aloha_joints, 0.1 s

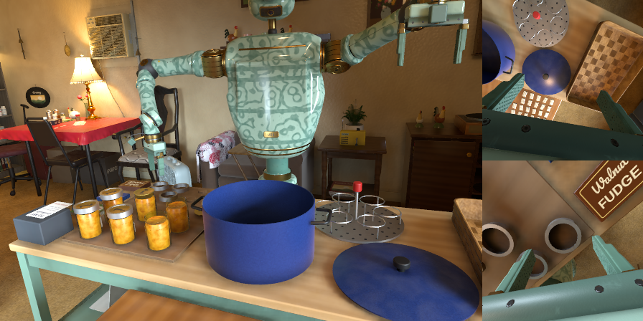R joints 81 98 -121 121 80 -60 -93, 225 -467 870, 0 -1 -100, -65 -76 0, 86. L joints 126 49 -109 61 154 -133 59, 522 435 1263, 0 0 -100, 0 100 0, 110. Torso joints 398. Base. Camera 1428 198 1282, -93 -24 -28, -23 97 -5
[2.203, 0.850, -1.898, 1.060, 2.690, -2.318, 1.038, 1.00, 1.406, 1.714, -2.119, 2.104, 1.402, -1.044, -1.616, 0.78, 0.398, 0.000, 0.000, 0.000]

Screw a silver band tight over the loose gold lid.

[2.204, 0.851, -1.898, 1.061, 2.689, -2.318, 1.038, 1.00, 1.378, 1.682, -2.163, 2.075, 1.325, -0.969, -1.618, 0.78, 0.398, 0.000, 0.000, 0.000]
